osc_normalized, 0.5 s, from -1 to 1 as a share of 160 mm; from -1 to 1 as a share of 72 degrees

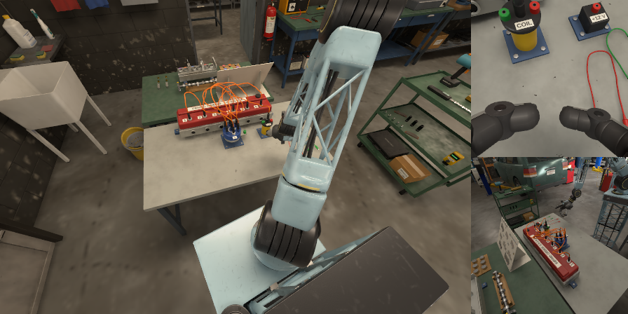R 546 -392 183, 47 -33 -82, -54 -84 3, 19, tips 0 -22 158, 30 125 157, 0 20 160, -30 125 157. Base. Camera 5 169 973, 53 -27 -81, -45 -89 0

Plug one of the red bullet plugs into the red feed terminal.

[-0.509, -0.677, -0.311, 0.136, 0.273, 0.080, 0.75, 0.000, 0.000, 0.000, 0.000, 0.000, 0.000, 0.000, 0.000, 0.000, 0.000, 0.000, 0.000, 0.000, 0.000, 0.000]
